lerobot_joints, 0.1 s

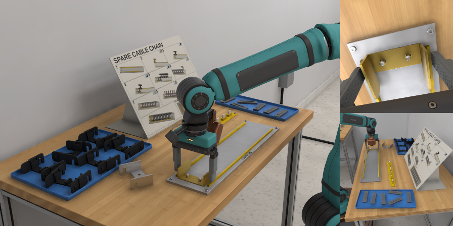R joints -63 -12 120 0 72 139, 269 404 884, 0 0 -100, 97 24 0, 101. Camera -521 1189 1504, 70 -61 -37, -67 -75 -2
{"j1.pos": -62.8, "j2.pos": -12.4, "j3.pos": 120.0, "j4.pos": -0.2, "j5.pos": 72.4, "j6.pos": 138.8, "grip.pos": 92}

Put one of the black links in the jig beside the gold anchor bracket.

{"j1.pos": -62.7, "j2.pos": -12.6, "j3.pos": 119.7, "j4.pos": -0.1, "j5.pos": 72.8, "j6.pos": 138.8, "grip.pos": 92}
